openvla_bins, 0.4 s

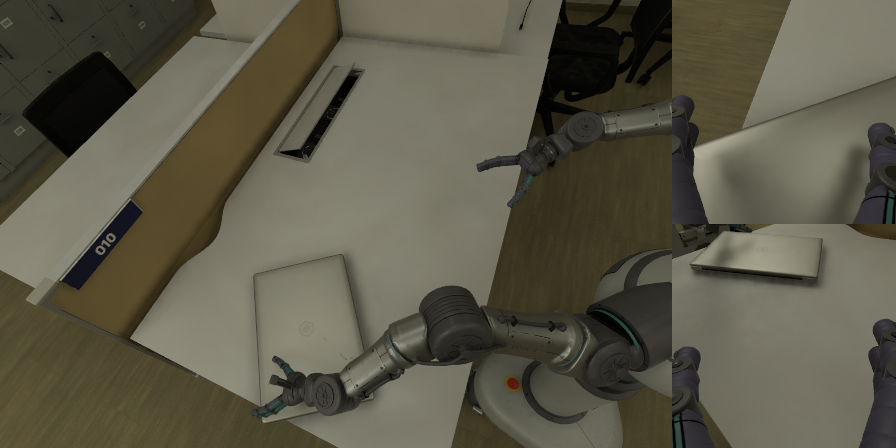R 314 -78 729, -82 54 20, -39 -78 49, 83, tips 0 -50 96, 8 49 97, -8 49 97. L -129 306 705, -77 20 61, 24 -79 56, 83, tips 0 50 96, 8 -49 97, -8 -49 97. Camera 1577, -15 -54 -83

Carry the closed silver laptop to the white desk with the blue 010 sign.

128 128 128 128 128 128 255 128 128 128 128 128 128 128 128 128 102 141 128 123 108 88 255 128 128 128 128 128 128 128 128 128
